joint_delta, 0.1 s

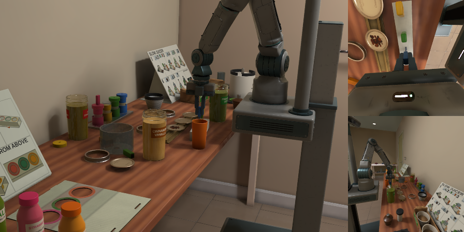R joints -81 32 -57 144 60 32 57, 317 155 104, 0 1 -100, -99 -11 0, 11. Torso joints 556. Base. Camera -125 1772 569, 31 -91 -28, -94 -33 3

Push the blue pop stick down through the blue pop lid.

R431467413489404539580489 B500500500
